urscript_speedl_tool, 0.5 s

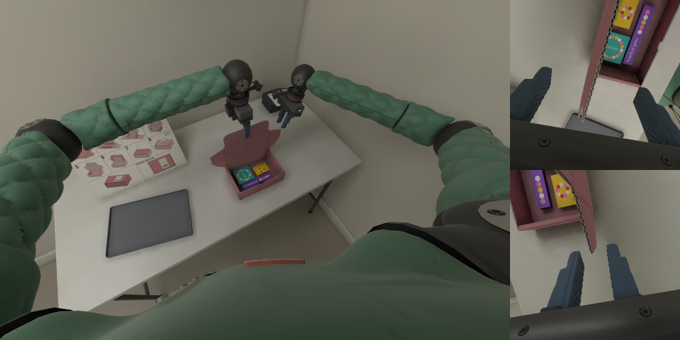R 116 657 647, -28 95 -14, -48 -1 88, 26. L -55 571 547, -2 100 4, 48 4 -87, 88. Base. Camera 880, 0 85 53, 100 0 0

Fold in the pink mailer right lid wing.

speedl(in_tool([0.001, -0.006, 0.078, -0.04, 0.00, 0.03]), a=5) # right
rq_move(195) # right
speedl(in_tool([0.001, -0.009, 0.118, 0.31, 0.01, 0.05]), a=5) # left
rq_move(201) # left
set_base([0.000, 0.000, 0.000])
